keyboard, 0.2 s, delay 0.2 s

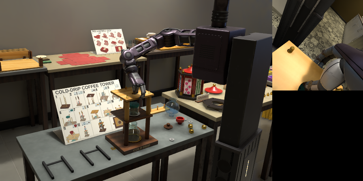R 29 487 1326, -1 100 3, 59 3 -81, 37, tips 13 12 105, 20 62 105, 5 62 105, -8 35 48, -17 32 45. Base. Camera 777, 1 33 94, 100 -3 0

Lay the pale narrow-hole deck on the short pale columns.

> d1 f2 x15
